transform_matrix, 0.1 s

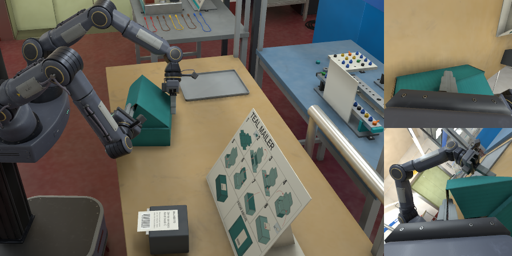R 467 -96 156, 2 100 4, 69 2 -72, 2. L 618 25 67, 1 -54 -84, 1 -84 54, 0. Base. Camera 721 -1426 977, -2 83 -56, 100 2 0
right matrix: 0.722 0.692 0.024 0.467 -0.049 0.016 0.999 -0.096 0.690 -0.722 0.045 0.156; gripper: 0.002
left matrix: 1.000 0.013 0.007 0.618 0.015 -0.841 -0.541 0.025 -0.001 0.541 -0.841 0.067; gripper: 0.000
base: 0.000 0.000 0.000

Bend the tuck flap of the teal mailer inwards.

right matrix: 0.898 0.437 0.046 0.461 -0.055 0.009 0.998 -0.097 0.436 -0.900 0.032 0.168; gripper: 0.000
left matrix: 1.000 0.014 0.006 0.618 0.015 -0.841 -0.541 0.025 -0.002 0.541 -0.841 0.067
